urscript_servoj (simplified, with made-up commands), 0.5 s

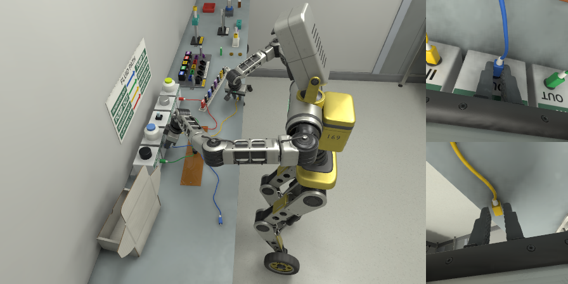R joints 84 65 -101 114 67 -97 148, 374 -371 31, -5 -42 -91, 99 -12 0, 21. L joints 85 14 -97 64 65 -68 65, 626 75 49, 43 5 -90, -13 99 -1, 13. Torso joints 411. Base. Camera 168 928 1047, 18 -66 -72, -97 -24 -3
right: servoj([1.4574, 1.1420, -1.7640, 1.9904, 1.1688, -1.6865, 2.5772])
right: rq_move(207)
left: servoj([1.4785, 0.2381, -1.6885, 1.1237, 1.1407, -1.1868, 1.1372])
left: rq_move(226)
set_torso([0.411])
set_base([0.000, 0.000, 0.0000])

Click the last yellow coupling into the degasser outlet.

right: servoj([1.4246, 1.1528, -1.7772, 1.9754, 1.1346, -1.6445, 2.5690])
left: servoj([1.4794, 0.2400, -1.6881, 1.1305, 1.1451, -1.1934, 1.1388])
left: rq_move(255)
set_base([0.000, 0.000, -0.0002])
